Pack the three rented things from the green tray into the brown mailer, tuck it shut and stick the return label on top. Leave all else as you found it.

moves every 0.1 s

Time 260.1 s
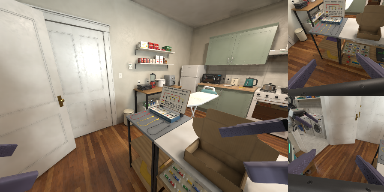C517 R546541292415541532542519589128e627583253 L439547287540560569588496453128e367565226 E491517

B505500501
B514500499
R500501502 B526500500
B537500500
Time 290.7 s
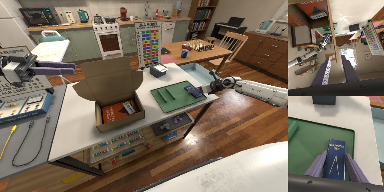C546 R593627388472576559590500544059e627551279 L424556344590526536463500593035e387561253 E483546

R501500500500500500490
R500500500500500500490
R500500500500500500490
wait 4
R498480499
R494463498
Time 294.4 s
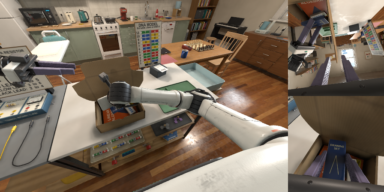C546 R456602337461575553581500559059e554573312 L424556344590526536463500593035e387561252 E483546

R498516499
R496532499e501510495
R496540499501501500500
R497540499
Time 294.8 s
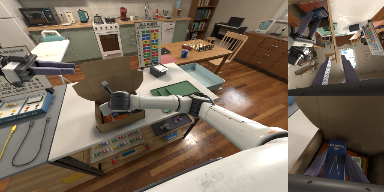C546 R455613337462575554581500558059e554577310 L424555344590526536463500593035e387561252 E483546

R498531499500500500500
R499519500500500500517
R500508500
hold
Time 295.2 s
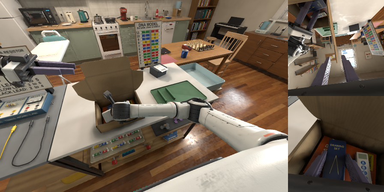C546 R454623337462575554582500558059e554581307 L424555344590526536463500593035e387561253 E483546

hold
hold
hold
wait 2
R501480499 L508502503
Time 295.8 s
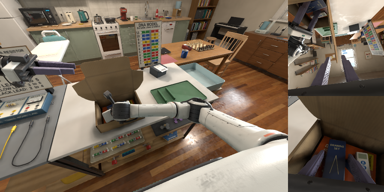C546 R455622337462575554582500558076e555581307 L424555345590526536463500593035e387561253 E483546

R502459497500500500495 L517505506
R508452494500499500500 L523507508
R515456490500498500481 L524507510
R527463493500494500500 L522506509
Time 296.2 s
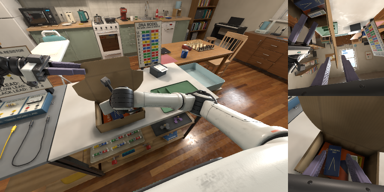C546 R460602334460575553580500560057e556574311 L435558348590526535463500593035e389563254 E483546

R538470497500489500480 L517505507500499500491
R547475501500484501500 L510503504
R551478504501482501487 L504500501500500500482
R551480506501482501500
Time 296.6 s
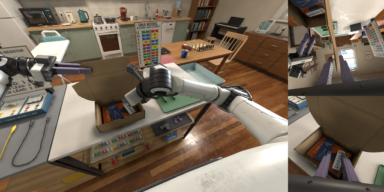C546 R480591334448574543563500578031e582567311 L438559350590526536463500593017e391565255 E483546

R546480509500482501500 L499500500500500500489
R538479518500484501500 L499500500
R530477529501486501500 L500500500500500500490
R523475541501486501500
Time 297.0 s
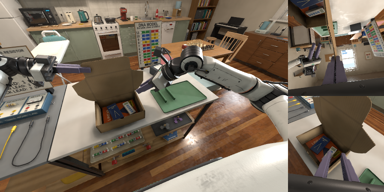C546 R496581344438573530543500590031e605558303 L438559350590526536463500593002e391565255 E483546

R519475550501487501500 L500500499502500501500
R515477553501488502500 L501501495512500505500e498511491
R512480549501489501500 L503502491524500509500
R508486538501492500500 L505504487532500513500
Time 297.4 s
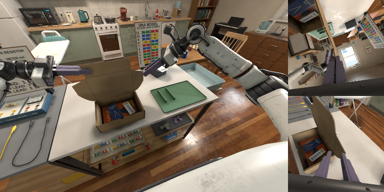C546 R502571366432571518526500597031e600554307 L439560347587525542464474590002e389570251 E483546

R504491526501495500500 L505505486537500515500
R502496514 L505507487538500515500
L504509489537500515500
L504510491536500514500
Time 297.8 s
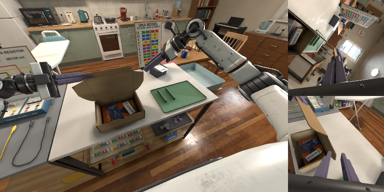C546 R503569371431571516523500597031e596553310 L441563341582517555476424560002e388581237 E483546

L503511492535500514500e514528480
L503512493536500514500
L503513494536500514500
L502513496535501514500
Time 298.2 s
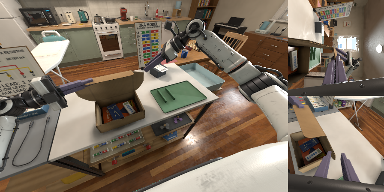C546 R503570371431571517523500597031e596553310 L443567338580503560495401511002e395593229 E483546

L501513499536501515500
L500514500539501516500
L500514501540500516500
L500511502534500514500
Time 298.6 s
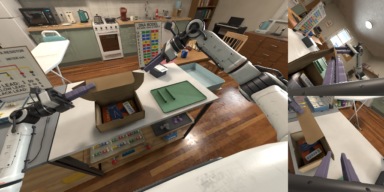C546 R503570371431571517523500597031e596553310 L443573338582487557518412455002e406601229 E483546

L500507501525499509540e517506510
L501502500508499503540e509504503
L502498499493499497540
L502496497486500494540
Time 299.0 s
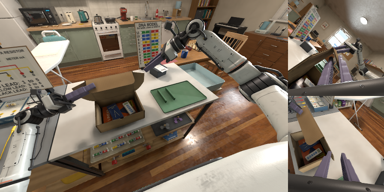C546 R503570371431571517523500597031e596553310 L443574337582486556520416450027e409602230 E483546

L501496497482500493540
L500495498481500493532
L500494498481500493500
L499494498482500493500
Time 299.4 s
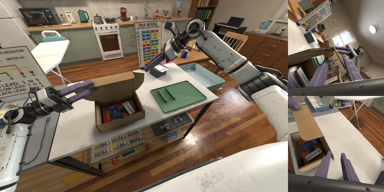C546 R503570371431571517523500597031e596553310 L443571336580494559510403477056e404600227 E483546

L498495497484500493500
L493496492487500495500
L486497487491500496500
L478498483494500497500
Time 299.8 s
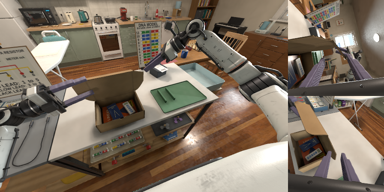C546 R503570371431571517523500597031e596553310 L439570332580498560502400494070e398597223 E483546

L474499482497501499495
L477499488500501503500
L483499494502502508490
L487499498505503515500e488487510
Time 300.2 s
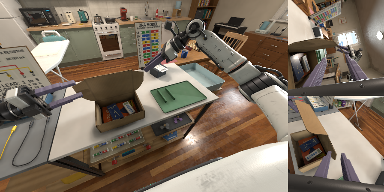C546 R503570371431571517523500597031e596553310 L429569327581505558510401494060e393593219 E483546

L487499501507504520495
L487500503509506525500
L486502504511507529495
L486502505512507533500
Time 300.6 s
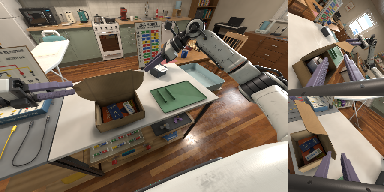C546 R503570371431571517523500597031e596553310 L423569329579529553547415477050e386584226 E483546

L486502505513507535495
L486501506513508536500
L486501507513508536495
L487501507512507533500
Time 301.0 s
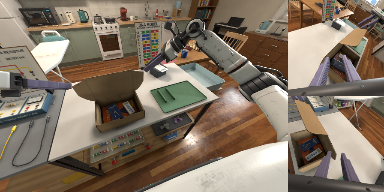C546 R503570371431571517523500597031e596553310 L417570331561558554579458456040e381573232 E483546

L487500507511506530495
L489500507509505525500
L492499506508504520495
L494499504505503514500
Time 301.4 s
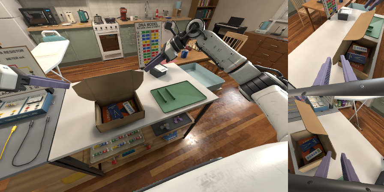C546 R503570371431571517523500597031e596553310 L413570334542570558584494446030e378567234 E483546

L496499502503502509500
hold
L500500501
hold
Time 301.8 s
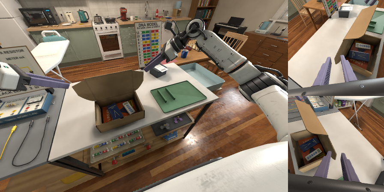C546 R503570371431571517523500597031e596553310 L412570335539571559584500445030e378566235 E483546

hold
R490510503 L504509509
R480520506 L509519518e510510512
R475526504 L513526520e512514511
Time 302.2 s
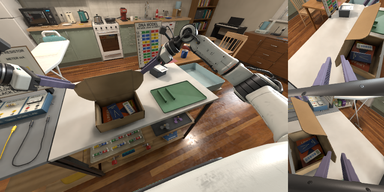C546 R498574373431571516523500597031e593554311 L414574339539571559584499445030e380568237 E483546

R478525500500501500500 L515526515
R485518496500504500500 L513519507501497501500
R491510495500508500500 L510510502501492501500
R498504493500517500500 L507504496500482500500
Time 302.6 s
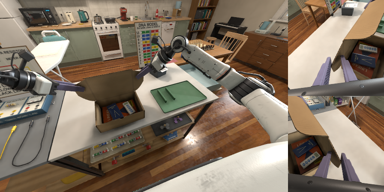C546 R491582371434571523533500595031e591558311 L419582343533571562588500453030e383573238 E483546

R502502490500526500500 L505502491499473500500
R503502487500531500497 L506502489500469500500
R502501486500531500500 L508501489500470499500e511511508
R499501484500525501509 L512501489500475499500
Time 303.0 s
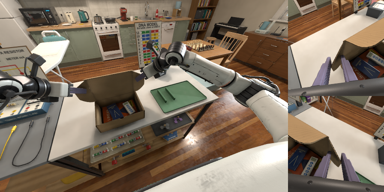C546 R493583366451571550571499571031e594558309 L422583338502571570600501496031e385576238 E483546

R495500481500518502500 L516500490501481499500
R491500480499510501500 L519500491501490499500
R489500480 L521500492
R488500482500498500500 L521501494499501500500
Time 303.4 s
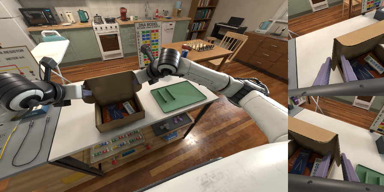C546 R489583358457571556579500561031e590560311 L430583334494570571600500509030e390579243 E483546

R488501483500495500500 L521501495499505500500
R488502484500488500500 L519501496500513500500
R490502486500482500500 L516501497500518499500
R501501496499485500500 L501500497500515499500
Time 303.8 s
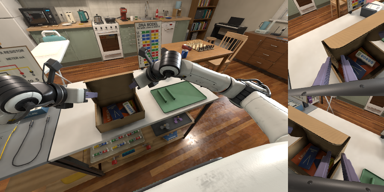C546 R486584352447571547566499575031e591561310 L437584333507571570600500490030e390579242 E483546

R513499507499491500500 L486499497500508500500
R519497515 L476497498500503500500
R520495517 L475494499
R521487509500499500500 L479487492500501500500
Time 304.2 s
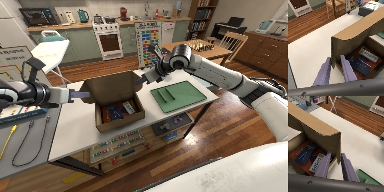C546 R494582358445571544562500579031e598558307 L427582331511571570599500485030e384577235 E483546

R522480499500498500500 L484481484500502500500
R520479494501496500500 L489480482500504500500
R516485495501494500505 L491485486501507501506
R511492500502488500500 L492492493502512502500
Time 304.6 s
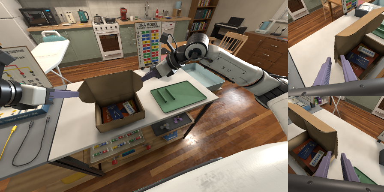C546 R501574356442570541557499582031e606554303 L423574325515570570598501479030e379572228 E483546

R507497504504481500509 L492497498503518503510
R505498506507475501500 L492498500505525504500
R504498506509469501513 L493498501507531505503e497500488
R504498506510465501500 L494498502509535506500e501502500
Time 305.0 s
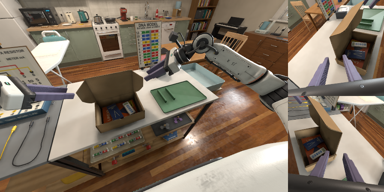C546 R504573358428566520517489598044e609554301 L419573325540566564579511440043e376570222 E483546

R502499506511463501503 L494499504510537506504e504501513
R501499507512463501500 L494499504509537507500e506498525
R501499508511465501504 L493499504509535507504e507494533
R501500509510469501500 L493500506508530506500
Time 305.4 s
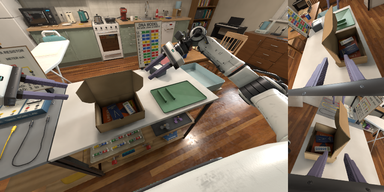C546 R505572361423564492470475592051e597556309 L417572326562563546541525412051e378569231 E483546

R500500510508474501504 L493500508507525505504
R499500512506482501500 L494500510505518504500
R496503513504490500500 L495502513503511503500
R489511516502496499500 L497511519
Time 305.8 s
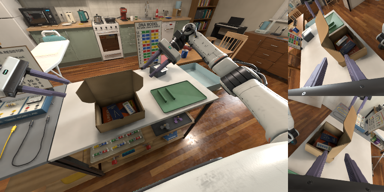C546 R503573367427564475444466576055e581551316 L414573332570564531511534406055e382564244 E483546

R484518517501499499500 L500518523
R488514511 L501514516
hold
hold
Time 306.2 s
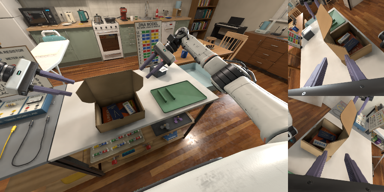C546 R499577370428564475444466576055e573550319 L414577337570564531511534406055e385563249 E483546

hold
R491501495 L511501501500500500500
R482501487501500500500 L522501501501500500500
R483501482504500502500 L525501497504500502500
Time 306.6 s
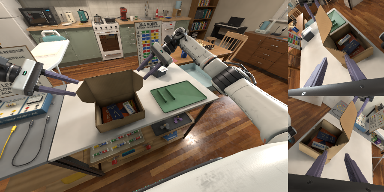C546 R494578366428565476444465575055e575552318 L420578337570564533511535407055e386565248 E483546

R488502480507500503500 L524501493507500503500
R487503480507500503500 L523502494507500502500
R485502482506500503500 L522502498506500502500
R484502486504500503500 L520502501505500502500
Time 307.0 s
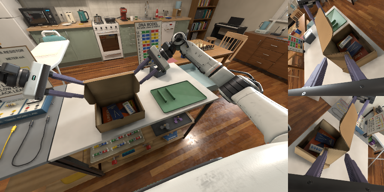C546 R489579359425564483446455571055e583558314 L430578335566564539510545411055e385571243 E483546

R484501487504499503500 L520502502505501501500
R492504488507499503500 L514505496508501502500
R501506486511499505500 L509506489512500504500e498517476
R506509483515500507500 L507508484515500505500
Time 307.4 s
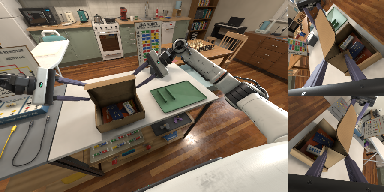C546 R487581353421561492449442564055e589563310 L435581332563561548507558419055e385576237 E483546

R507511481517500507500 L508511482517500506500
R507513482517499507500 L507512483518500506500
R506514484517499507500 L506513484517501506500
R505515485516500507500 L506514486516501506500
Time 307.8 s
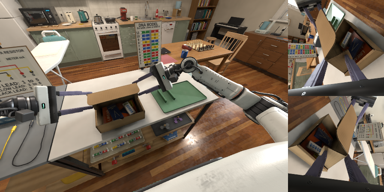C546 R490587346415552507456422545055e604569299 L438587325557552563499577437055e384583219 E483546

R505516486516500507500 L506516487516500507500
R505518487518499507500 L506518488518500507500
R505520487519500507500 L505519488519500507500
R504518490516500506500 L504518490516500506500
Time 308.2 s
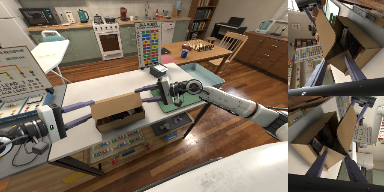C546 R492594340410539519465409522055e614572286 L441595319552539576490591460055e387588200 E483546

R503513494511500504500 L502512493511500504500
R505500503499500500500 L494499499499500499500
R510488512488500495500 L485488503488500495500
R517483519486500494500 L475484504486500495500
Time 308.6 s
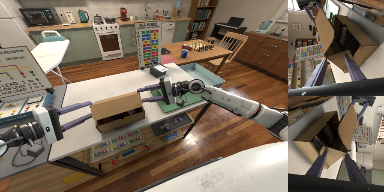C546 R495593342411542517463411526055e616572285 L436593319553542574492589456055e386587198 E483546

R520483522487500495487 L470484503487500495506
R511490525486501496500 L480479500486498494500
R496500529483504497470 L493474499483496493515
R484510538479508497500 L502467499479493492500e489481534
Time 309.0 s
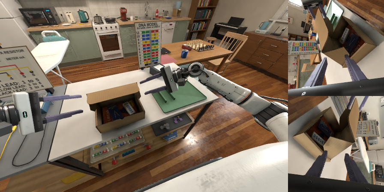C546 R498590355414550510460422548045e609570293 L429582319555553565503576435067e379578206 E483546

R478516546475512498460 L507461498475489490523
R475520546474514498474 L511463498473487489500
R476522540474515498485 L513469499473487489504
R478521527476514498500 L518480503475488490500
